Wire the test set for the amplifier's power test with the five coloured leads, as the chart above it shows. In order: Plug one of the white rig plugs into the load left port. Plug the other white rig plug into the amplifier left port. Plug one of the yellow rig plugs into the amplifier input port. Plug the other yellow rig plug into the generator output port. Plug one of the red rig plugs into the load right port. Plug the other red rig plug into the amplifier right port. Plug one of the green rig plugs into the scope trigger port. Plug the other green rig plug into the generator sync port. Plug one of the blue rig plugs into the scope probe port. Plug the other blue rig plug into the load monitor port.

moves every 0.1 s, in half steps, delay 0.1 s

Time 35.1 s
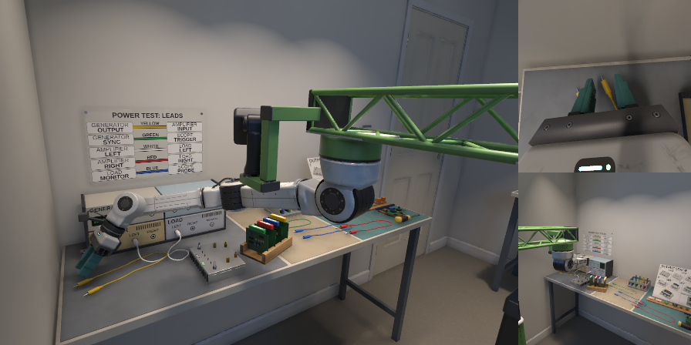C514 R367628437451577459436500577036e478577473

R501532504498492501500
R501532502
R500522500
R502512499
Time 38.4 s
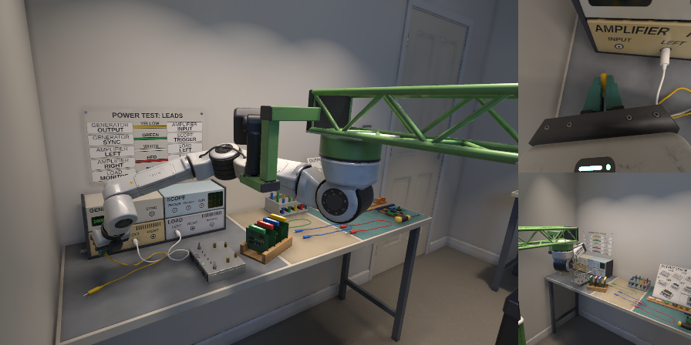C514 R373623460454577544569500572011e470546466

R492518536500528500500
R487514533500514500500
R489510524
R490504516
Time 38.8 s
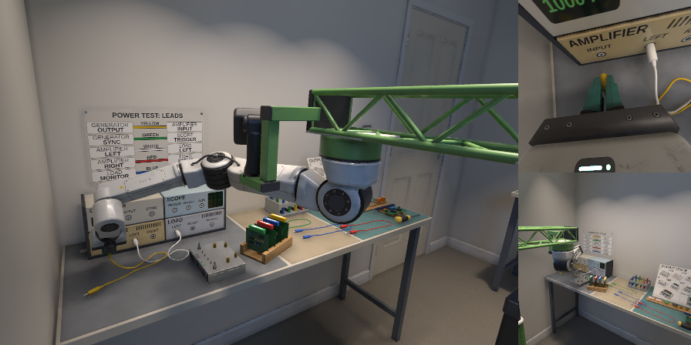C514 R372627467466577554585500553011e466552460

R493502511
R495498506
hold
hold
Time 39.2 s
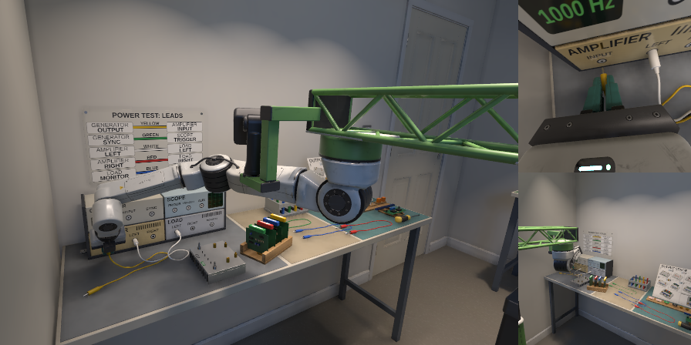C514 R371627470466577554585500553011e465554459

hold
hold
R497500505
R493500511
R492500515
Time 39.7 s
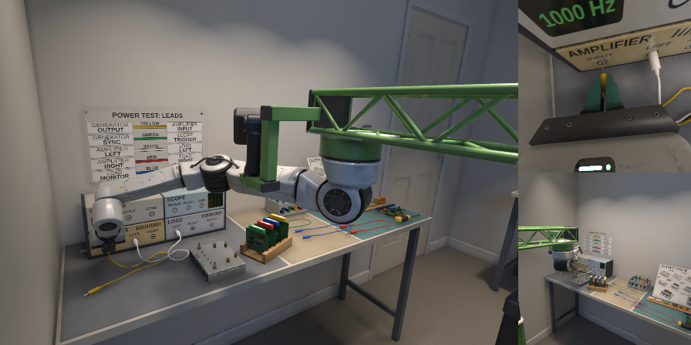C514 R370627470466577554585500553011e465554459

R491498517
R489498520
R489498520
R489498526
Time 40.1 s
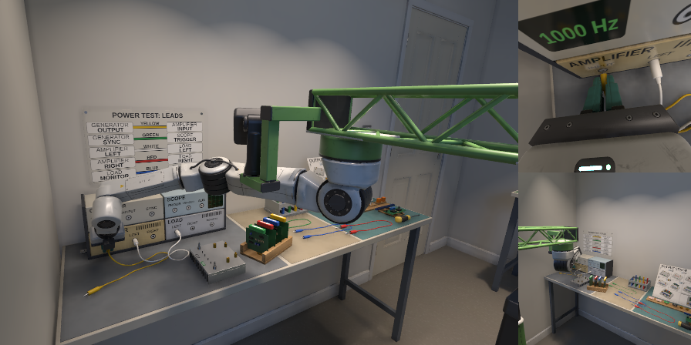C514 R368627474466577554585500553011e465555458

R488498529
R489498526
R492496521
hold
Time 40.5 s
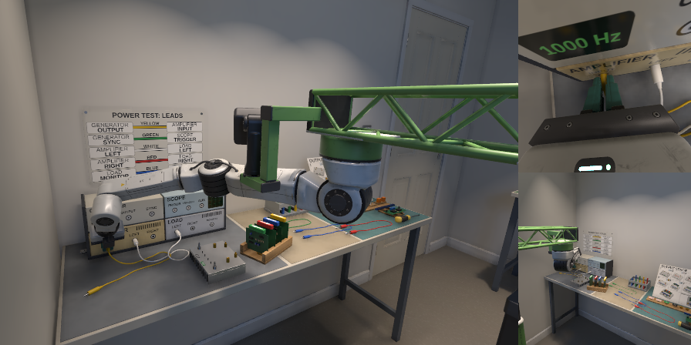C514 R367627475467578553585500553011e465556457

hold
R497498509
R498498501506500505510
R500498500
hold
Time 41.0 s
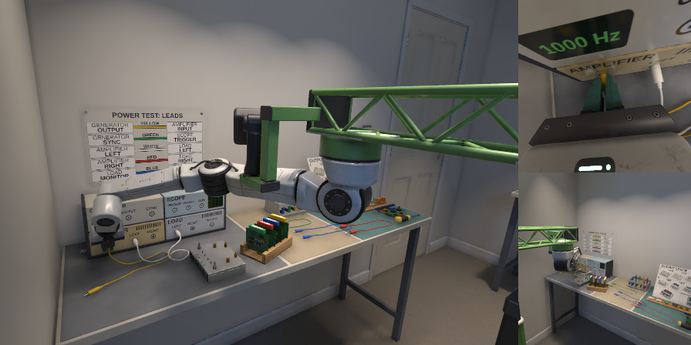C514 R367627475466578553585500553011e465556458

hold
R499500498
hold
hold
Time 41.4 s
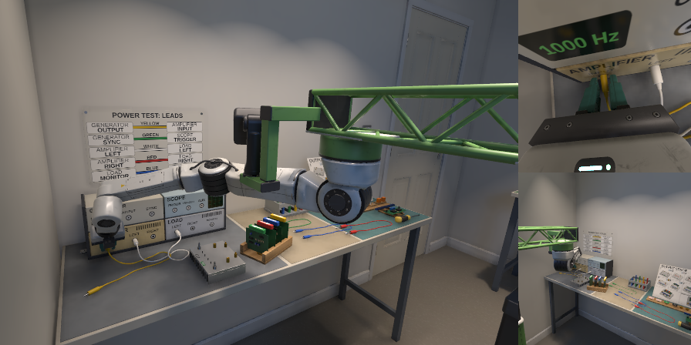C514 R367627475466577554585500553021e465556458

hold
R504490493500500500515
R508480485
R513468475500494500500
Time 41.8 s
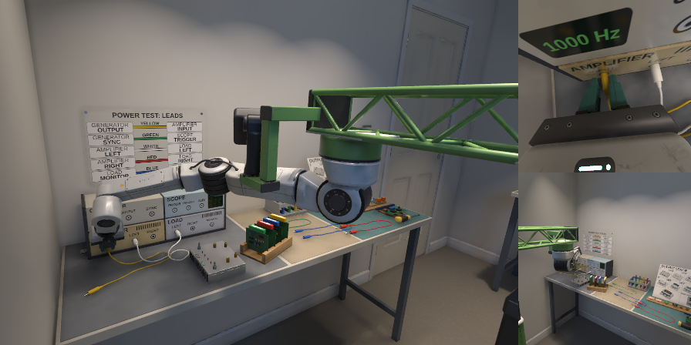C514 R368626474466577554584500554021e465555458

R517464466500486500500
R516470457499472498500
R513484452498458499500
R510494449498446499500
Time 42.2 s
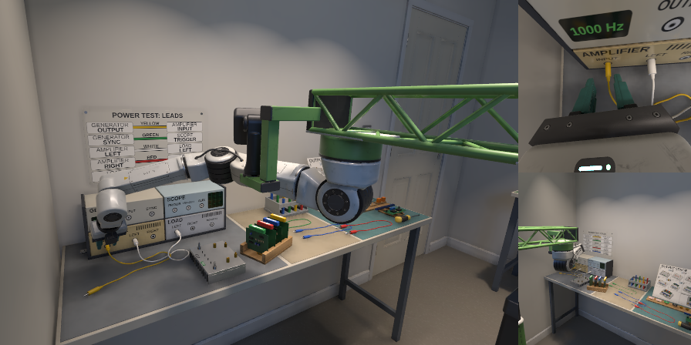C514 R371620465456577546572500569036e470547466

R509500447498440499500
R509502447499436498500
R510502449499436498500
R509500447498436499500e530506537
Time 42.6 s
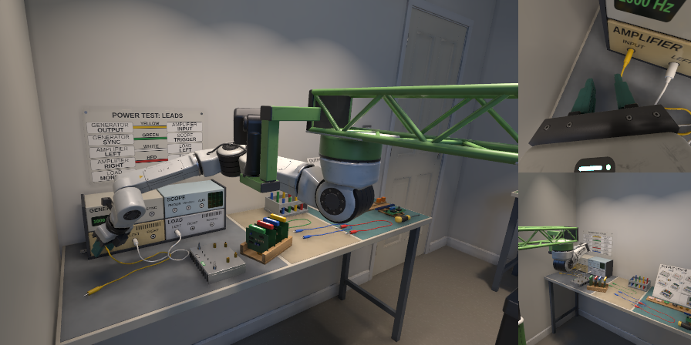C514 R373620455442578525540499592036e475545474

R509502447498438499500
R509502447499438498500
R511504447499436498500
R511502447499436498500
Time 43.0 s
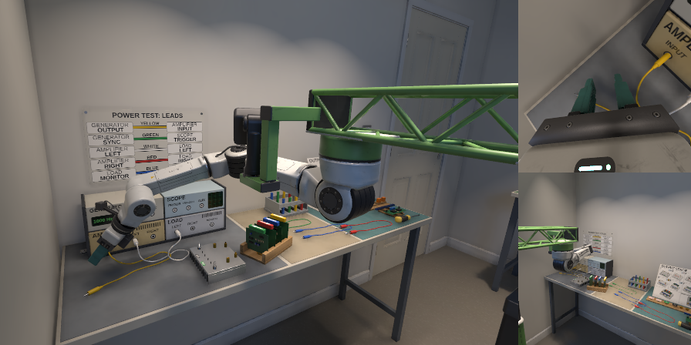C514 R375620444439579497494500600036e481548481

R514502448499436498500
R514504448499438498500
R513506454500444500500
R510516464500456500500
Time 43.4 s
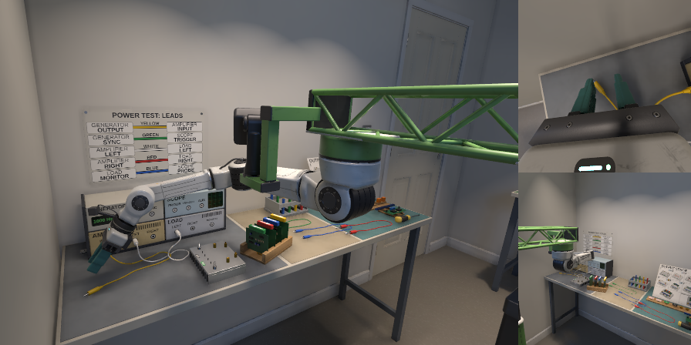C514 R378621433447580470451500587036e484560484

R507524475500470500500
R502524487500484500500
R501520496
R502514499
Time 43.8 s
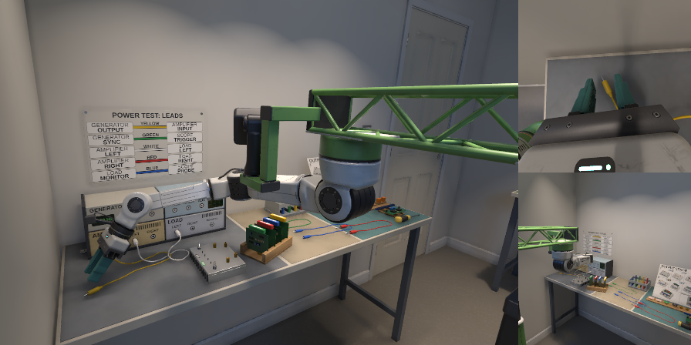C514 R380625428454580461436501576036e483568482

R500510500
hold
hold
hold
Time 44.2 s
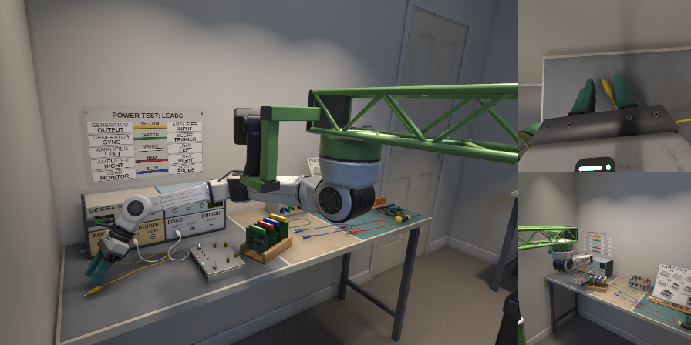C514 R379627428454580461436500577036e483570481

R502510501502498499492
R503522503502494499500
R501532504500492500500
R501534504500494500500
R501528502501496502500
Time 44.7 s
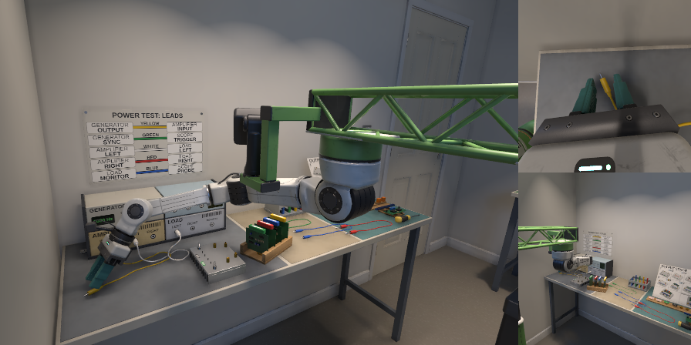C514 R380631429456580460433500574029e483573480

R501518502
R501508502500500500500
hold
hold
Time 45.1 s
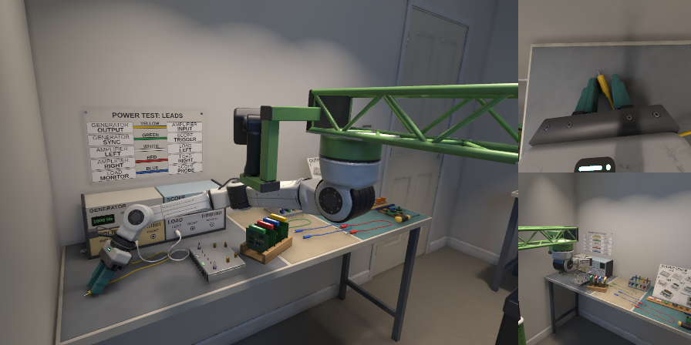C514 R380636429456580459432500573028e483576479

R502500499500500500472
hold
hold
hold
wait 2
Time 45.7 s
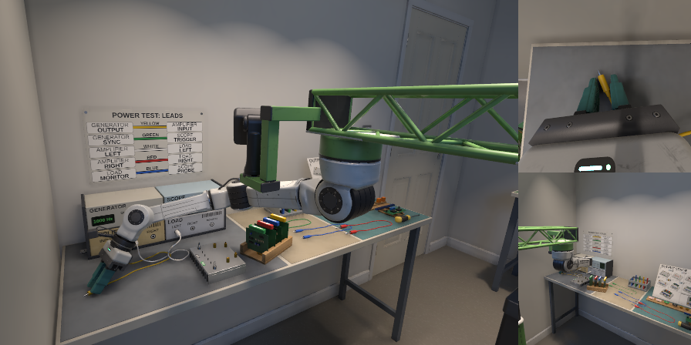C514 R380636429456580459432500573019e483576480

hold
hold
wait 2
R498488501
R498474501500502500500
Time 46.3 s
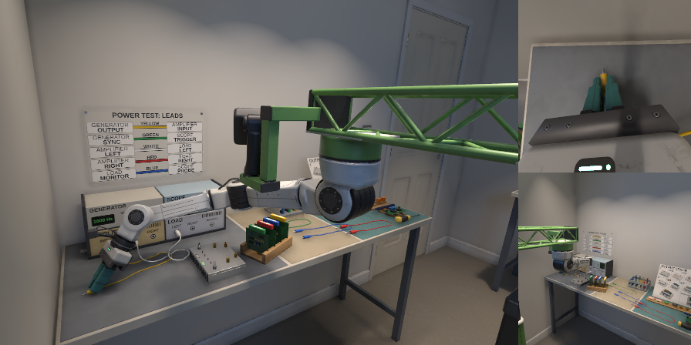C514 R380636429456580459432500573011e483576480

R501454504500510500500
R503440511500522500500
R504434522500538500500
R505436530500552500500
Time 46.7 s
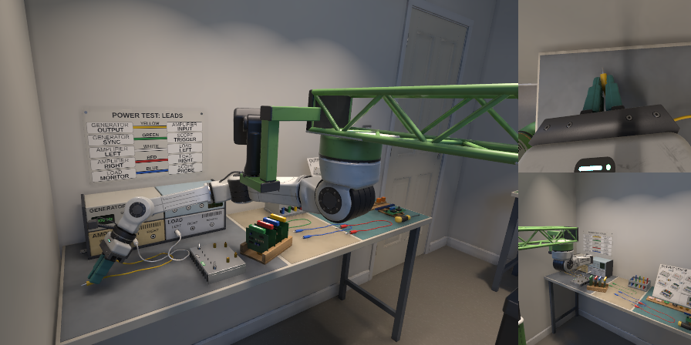C514 R380627431453580463438500578011e484569482

R507438536500560500500
R508440539500564500500
R509442545500564500500
R512442547499566498500
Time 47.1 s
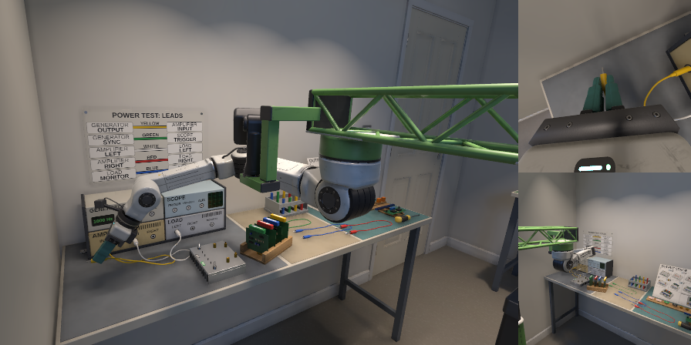C514 R381614438441580485475499597011e486547485

R513448550499566498500
R514454554500566500500
R518462559500566500500
R521470563500566500500
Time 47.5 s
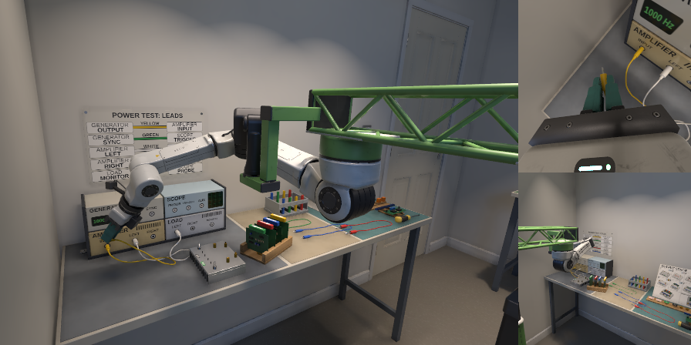C514 R384603449441580514522500598011e486530481

R522484566500564500500
R521496569500564500500
R518508568500560500500
R515516562500554500500
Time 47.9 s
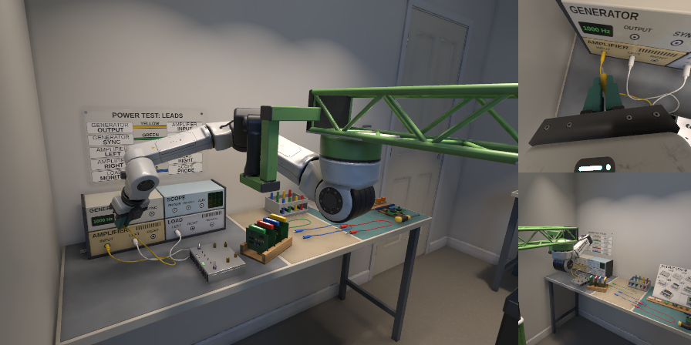C514 R388599463454580539564500577011e484525477

R503518558500538500500
R492518550500522500500
R488514537500510500500
R490508522
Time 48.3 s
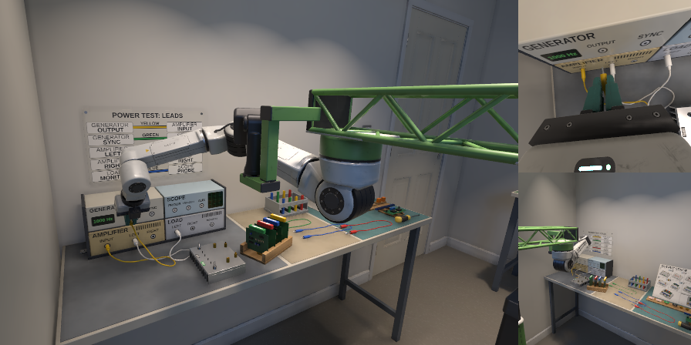C514 R389603476467580550584500555011e481529475

R491504513
R494500508
hold
R500498500
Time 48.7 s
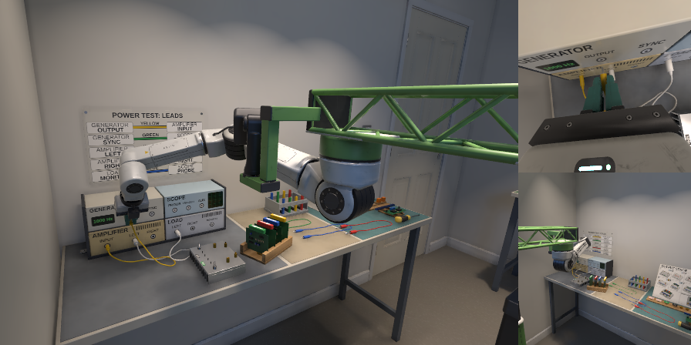C514 R387604479468580551585500553011e480531475

hold
hold
R496498507
R492498515
R491500517
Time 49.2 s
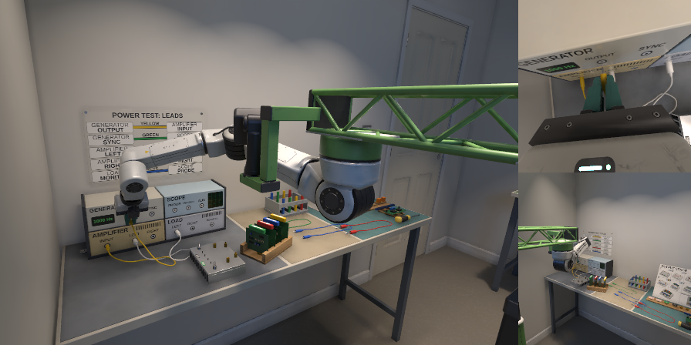C514 R386604480468580551585500553011e480531475

R491500517
R489500518
R490498522
R487498527
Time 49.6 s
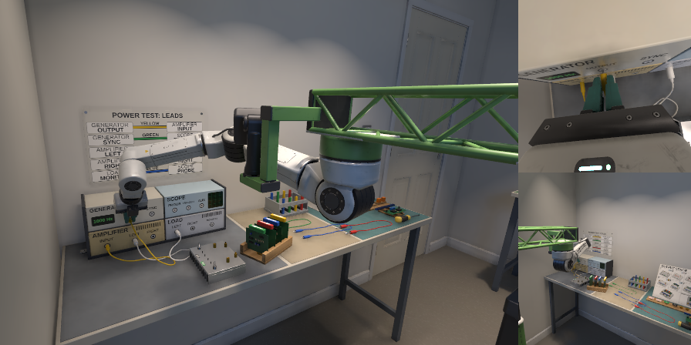C514 R384604484468580551585500553011e479533475

R488496531
R488496529
hold
R492496521
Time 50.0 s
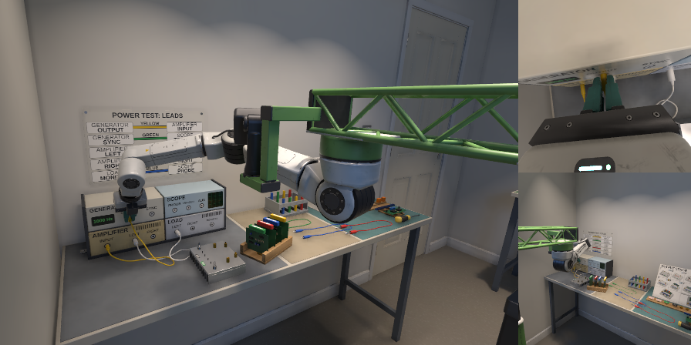C514 R383604485469582549584500554011e479535475

hold
R494496521
R495496512
R499498502506500505510
R500498500
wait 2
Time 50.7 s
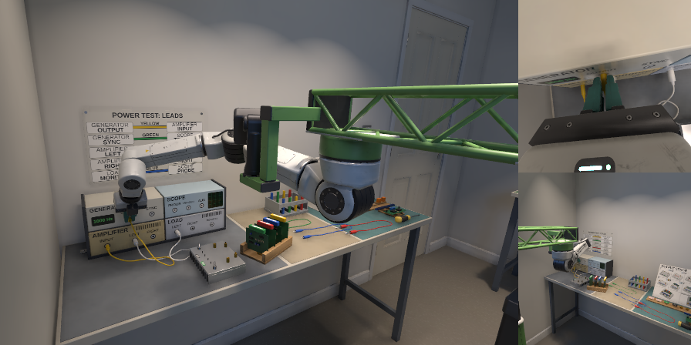C514 R383604485468580550584500554011e479534475

hold
hold
hold
hold
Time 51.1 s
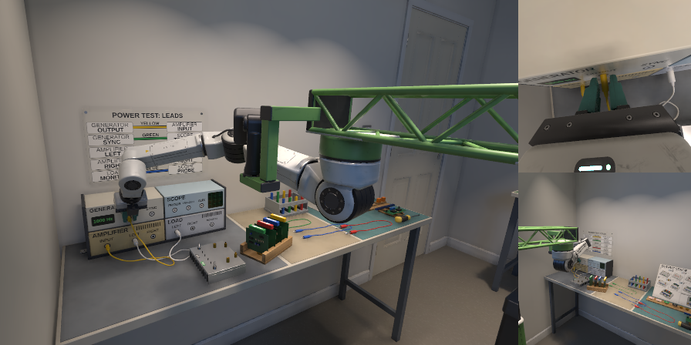C514 R383604485468580551584500554021e479534475

R504490493500500500515
R511478486
R528468481498498499500
R547466484494494495500
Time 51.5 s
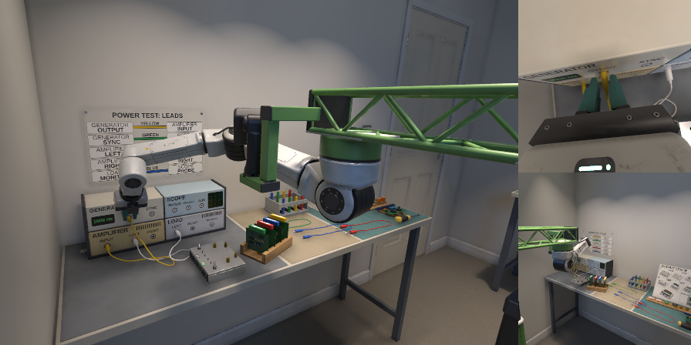C514 R386600483467580550584500554028e481530476

R575474500489488493500
R599488516486482489500
R616498530483478486500e612490581
R622502532481476485500e620508581
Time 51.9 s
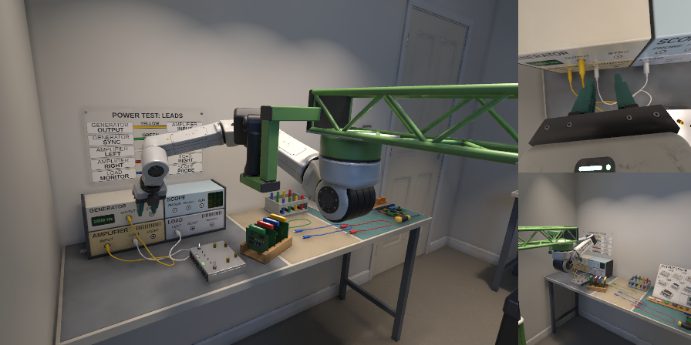C514 R402597484468585541578500562036e493524485

R626506537481476485500
R626506537483476484500
R625506535485474484500
R627508535487474483500
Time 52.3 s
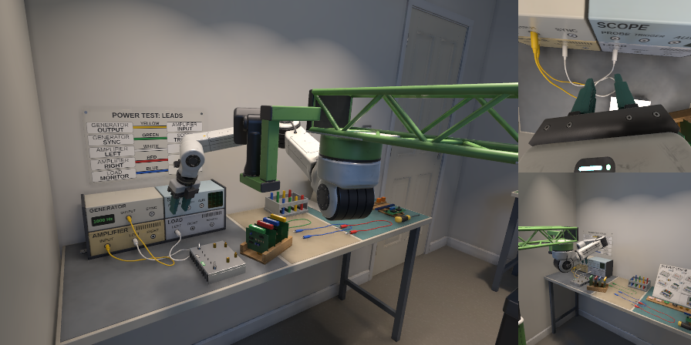C514 R432598493473593523564500577036e525525502

R627506535489476484500
R627506535490476486500
R627504535492474488500
R627506535495474489500
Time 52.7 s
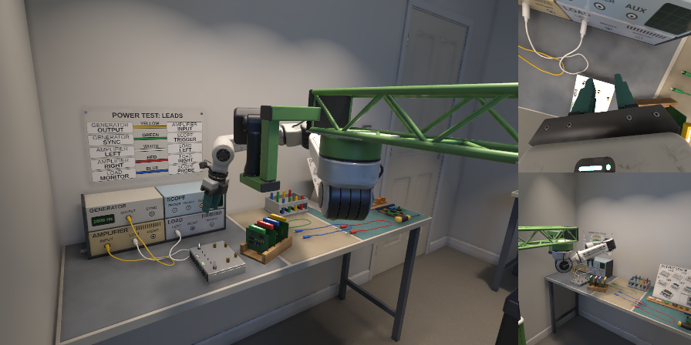C514 R455599500478597513551500586036e545526506

R627504533495476491500
R625504534496476493500
R625504534496476495500
R627504533499476498500
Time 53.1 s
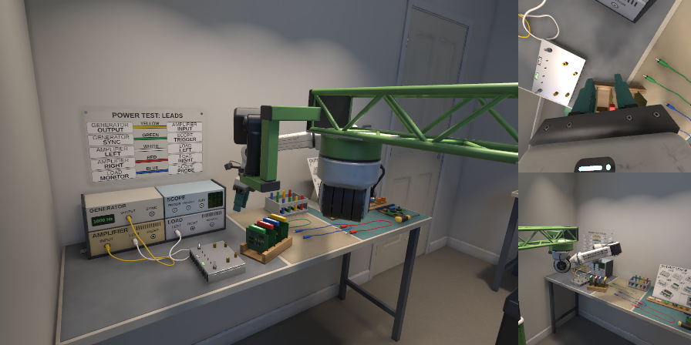C514 R485600508482598506533500595036e578530502

R627502533500476500500
R627502533501474502500
R625506534501474504500
R624510532502476508500
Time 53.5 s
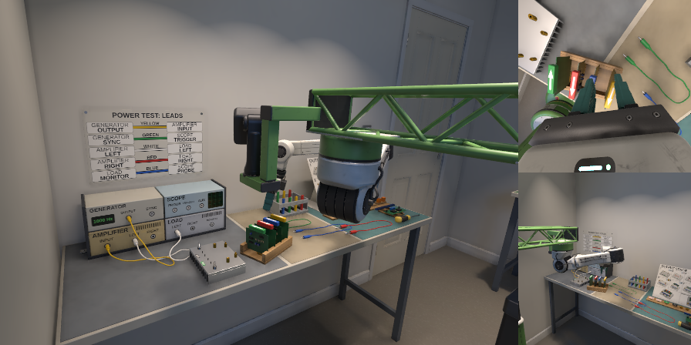C514 R509601515480598504517500599036e597534493

R622516532501476510500
R622522532499476511500
R620526533500476513500
R618528531500476515500
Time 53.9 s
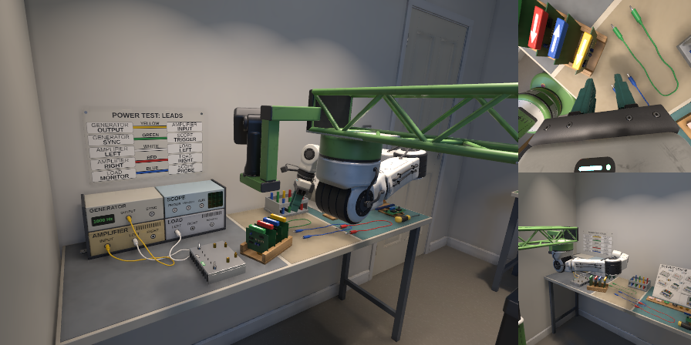C514 R535604522472596500500500600036e618544478

R620530531499478517500
R620530531499478517500
R620528531498476520500
R618528531498476520500
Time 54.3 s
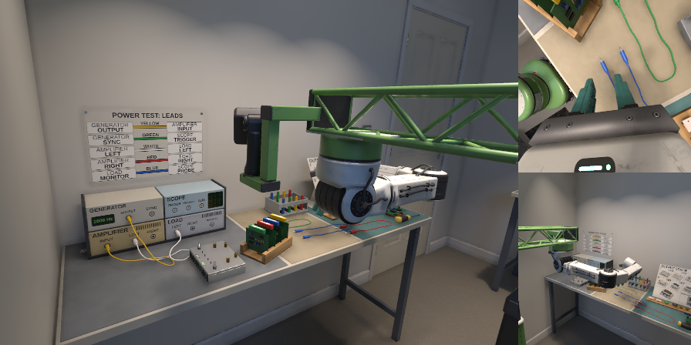C514 R564611530458590492481500598036e629561463

R618528531496476520500
R616528530494476521500e485522521
R607526529493478519500e476512539
R596526528494482516500e469502549
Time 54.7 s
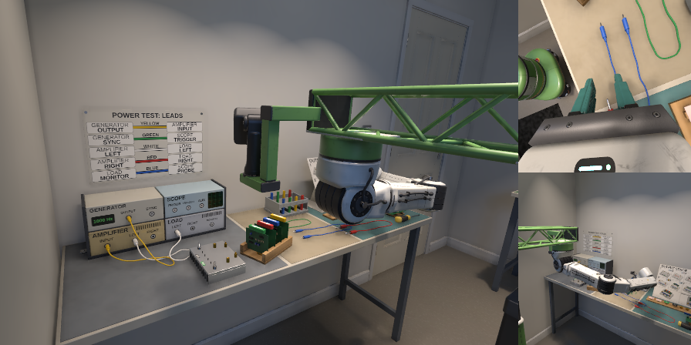C514 R586617536448583481467500594036e628566464

R578530523496484514500e463498559
R562532519497488509500e459504558
R538530514497492505500e463512544
R514526506
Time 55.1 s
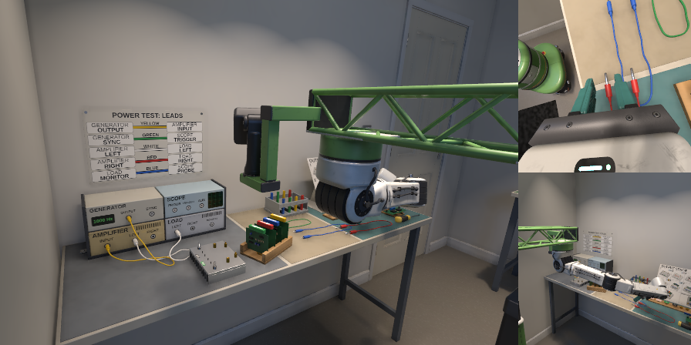C514 R602623540442577473457500591036e621567474

R501518502
R498512501
R499506502
hold
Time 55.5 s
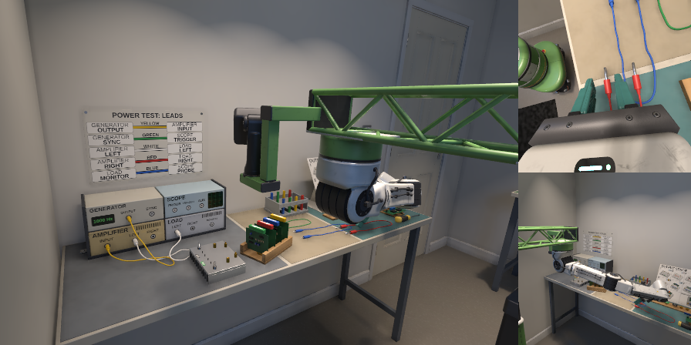C514 R603627541442577472456500590036e618570477

hold
R500500500
hold
R500502500500500500489
R501510502
R503522503
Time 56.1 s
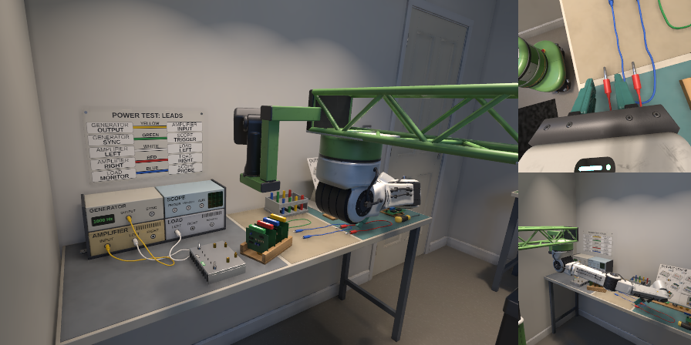C514 R603627541442577472456500590036e618570478

R503530503
R502534501
R501528502
R500518500
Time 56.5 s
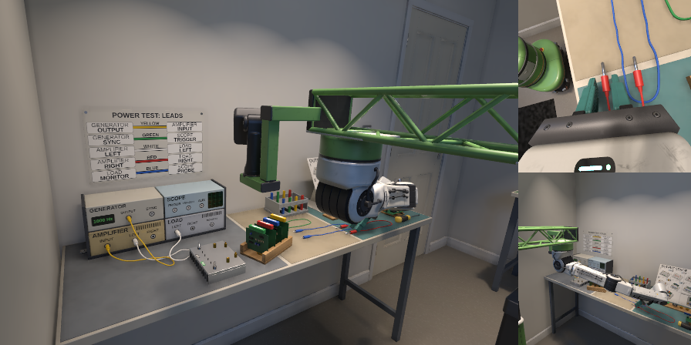C514 R603634541442577472456500590025e614574480

hold
hold
R500498500500500500475
hold
R500500500
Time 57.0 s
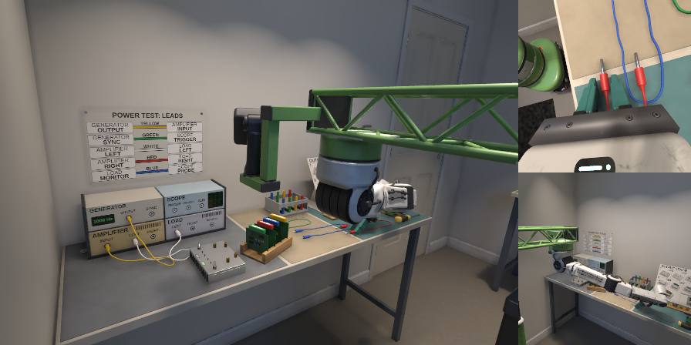C514 R604635541442577472456500590025e614575480

R500500500
hold
hold
hold
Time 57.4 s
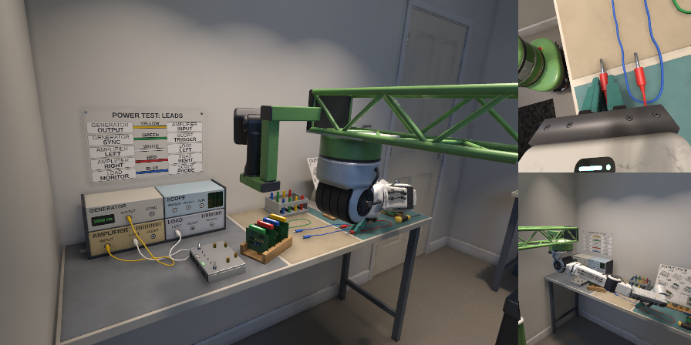C514 R604636542442577472456500590014e614575480

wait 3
Re498510499
hold
Re496516499
R500498500
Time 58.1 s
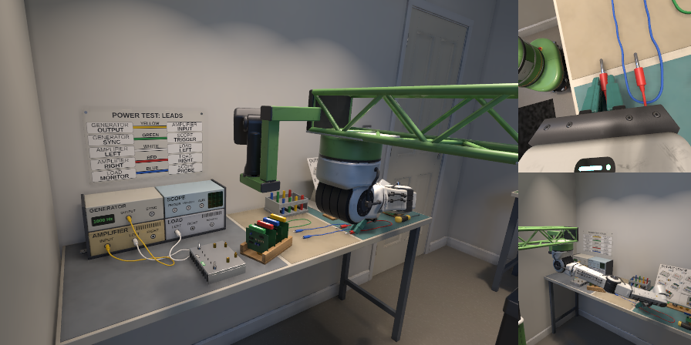C514 R603636542442577472456500590013e614576480

R500490500
R500474500
R498446501500506500500
R494418502500514500500
